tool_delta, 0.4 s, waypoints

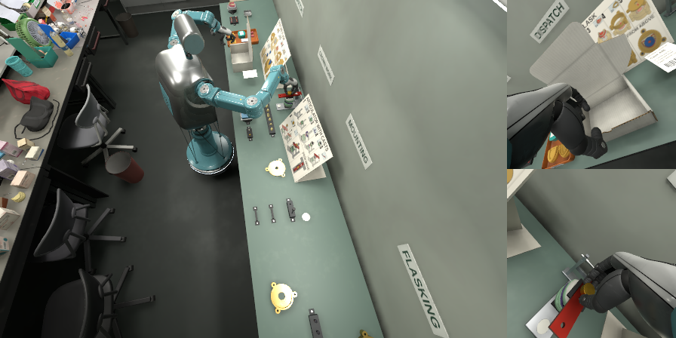R 203 1033 1069, -1 100 0, 96 1 27, 19, tips 15 30 124, 24 63 126, 7 64 125. L -222 996 1530, 1 100 0, -93 1 -37, 24, tips 16 -20 106, 16 -74 107, 6 -43 74. Base. Camera 1168, -3 90 44, 100 3 0

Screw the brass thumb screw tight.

R501499500499501591485t502512497i499492498m499493498 L500500500500500500501t500500500i500500500m500500500 B500500500
